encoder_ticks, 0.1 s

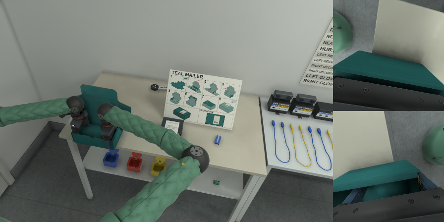R joints 87 36 -91 107 85 -90 -20, 735 -77 829, 1 -4 -100, -100 -1 0, 100. L joints 78 38 -81 105 81 -94 -25, 759 108 815, 0 -1 -100, 100 -1 0, 100. Torso joints 534. Base. Camera -78 -495 1891, 72 11 -69, 20 -98 5
3036,2457,1018,3265,3020,1020,1824,100,2939,2480,1128,3237,2972,983,1765,100,534,0,0,2048

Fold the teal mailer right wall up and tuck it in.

3039,2467,1019,3266,3025,1010,1829,100,2932,2483,1123,3238,2964,989,1760,100,533,0,0,2048
